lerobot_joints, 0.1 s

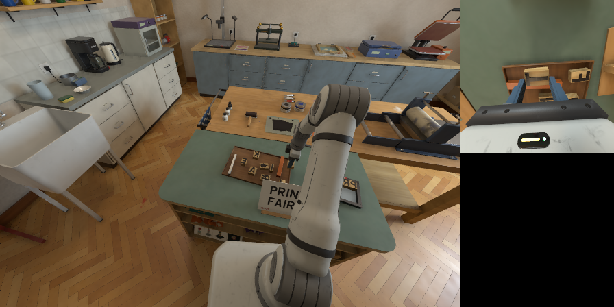R joints 15 44 97 0 39 -91, 606 -149 82, 0 0 -100, -97 25 0, 49. Torso joints 537. Base. Camera 4 154 769, 69 4 -73, 6 -100 0
{"j1.pos": 15.3, "j2.pos": 43.8, "j3.pos": 97.3, "j4.pos": 0.1, "j5.pos": 38.8, "j6.pos": -90.8, "grip.pos": 45, "t1.pos": 537.5, "forward.pos": 0.0, "left.pos": 0.0, "turn_left.pos": 0.0}

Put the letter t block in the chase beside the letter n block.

{"j1.pos": 21.6, "j2.pos": 44.7, "j3.pos": 95.7, "j4.pos": 0.1, "j5.pos": 39.5, "j6.pos": -95.1, "grip.pos": 37, "t1.pos": 537.5, "forward.pos": 0.1, "left.pos": 0.0, "turn_left.pos": 0.0}
